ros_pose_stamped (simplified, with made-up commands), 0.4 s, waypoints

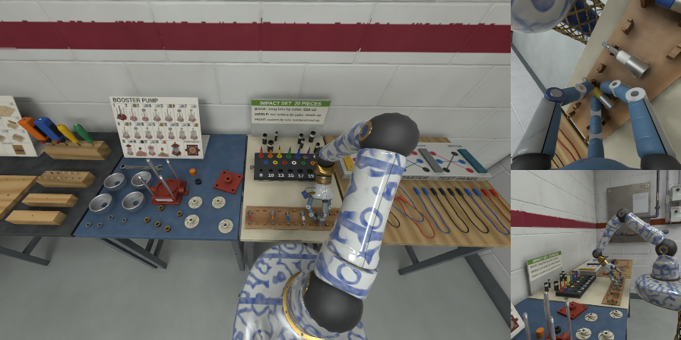R 345 -94 27, -62 -1 -79, 79 1 -62, 15, tips 0 -15 147, 14 8 147, -14 8 147. Base. Camera 16 153 728, 63 2 -78, 3 -100 0
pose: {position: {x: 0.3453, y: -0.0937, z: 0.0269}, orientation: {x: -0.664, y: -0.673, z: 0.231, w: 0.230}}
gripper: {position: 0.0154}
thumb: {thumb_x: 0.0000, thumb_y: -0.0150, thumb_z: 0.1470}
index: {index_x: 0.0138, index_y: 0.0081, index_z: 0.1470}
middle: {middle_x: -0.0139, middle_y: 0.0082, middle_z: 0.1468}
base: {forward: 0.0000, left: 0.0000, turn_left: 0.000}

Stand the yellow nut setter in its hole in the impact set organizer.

pose: {position: {x: 0.3455, y: -0.0936, z: 0.0269}, orientation: {x: -0.664, y: -0.673, z: 0.231, w: 0.230}}
gripper: {position: 0.0000}
thumb: {thumb_x: 0.0000, thumb_y: -0.0095, thumb_z: 0.1450}
index: {index_x: 0.0083, index_y: 0.0049, index_z: 0.1446}
middle: {middle_x: -0.0083, middle_y: 0.0050, middle_z: 0.1444}
base: {forward: -0.0002, left: -0.0001, turn_left: 0.000}
